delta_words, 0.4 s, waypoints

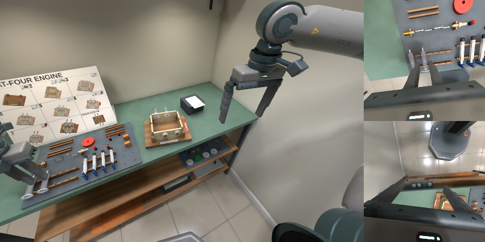R 202 305 351, 0 100 0, -97 0 -23, 128. L -536 505 225, 0 100 0, 90 0 43, 29. Base. Head -13 43. Camera 578, 0 68 73, 100 0 0

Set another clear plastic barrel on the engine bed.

R right 0 tipaway 0 L right 1 down 33 away 1
